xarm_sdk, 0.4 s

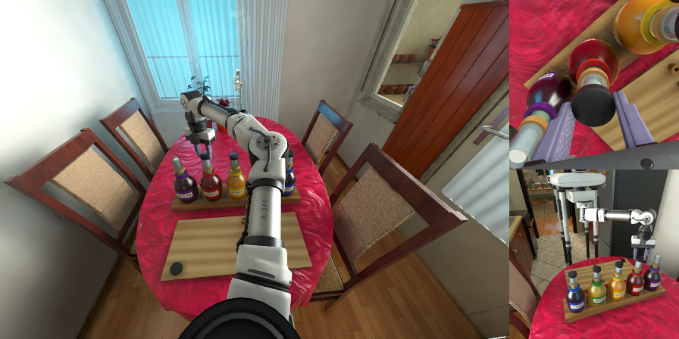R 878 75 1046, 0 0 -100, -54 -84 0, 42. Base. Head -11 40. Camera 253 -17 1464, 75 -15 -64, -20 -98 0
arm.set_servo_cartesian([878.3, 74.8, 1046.4, -179.7, 0.0, -32.5])
arm.set_gripper_position(323)
base.move(0.0, 0.0, 0.0)
head.move(-11.4, 40.0)

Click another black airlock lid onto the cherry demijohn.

arm.set_servo_cartesian([878.4, 74.8, 1041.8, -179.7, 0.0, -32.5])
arm.set_gripper_position(158)
